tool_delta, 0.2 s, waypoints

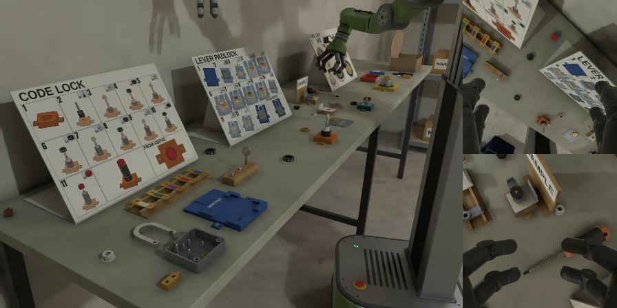R 429 341 1792, -36 91 -21, -51 0 86, 46, tips 18 -31 131, 18 31 131, -18 31 131, -18 -31 131. L -67 52 1163, -1 100 0, -8 0 100, 126, tips 18 74 147, 18 -74 147, -18 -74 147, -18 74 147. Base. Camera 455, 0 38 92, 100 0 0

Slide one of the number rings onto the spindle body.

R401487481501514499501t500500501i500500500m500499500r500500500 L500500500 B500499500
